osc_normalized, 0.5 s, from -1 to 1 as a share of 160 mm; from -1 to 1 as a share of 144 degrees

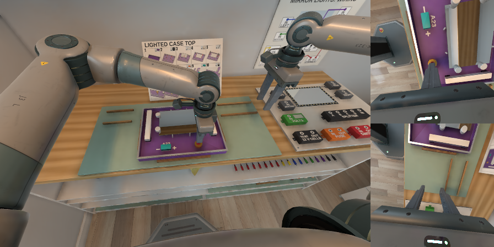R 518 -396 172, 0 0 -100, 100 -5 0, 50. L 448 -123 68, 0 0 -100, 100 -5 0, 0. Base. Camera 131 -15 575, 63 -10 -77, -15 -99 0

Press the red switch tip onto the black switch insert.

[-0.003, 0.002, 0.003, 0.000, 0.000, 0.000, 0.21, 0.000, 0.004, -0.097, 0.000, 0.000, 0.000, 1.00, 0.000, 0.000, 0.000]
